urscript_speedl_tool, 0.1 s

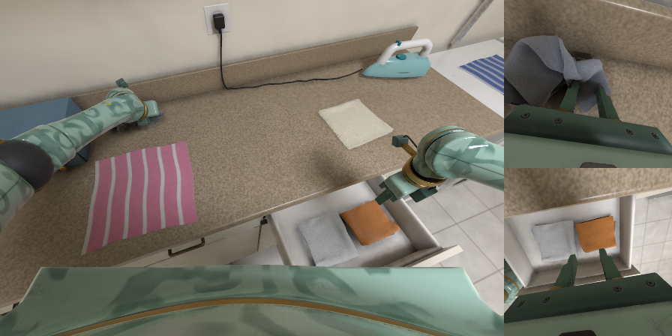R 361 489 217, 7 100 4, 92 -8 39, 41. L -386 539 573, -17 76 63, 96 0 26, 33. Base. Head 0 58. Camera 1461, 0 85 53, 100 0 0

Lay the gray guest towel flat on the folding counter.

speedl(in_tool([0.000, 0.000, 0.000, 0.00, 0.00, 0.00]), a=5) # right
rq_move(160) # right
speedl(in_tool([0.000, 0.000, 0.000, 0.00, 0.00, 0.00]), a=5) # left
rq_move(189) # left
set_base([0.000, 0.000, 0.00])
set_head([0.00, 0.00])
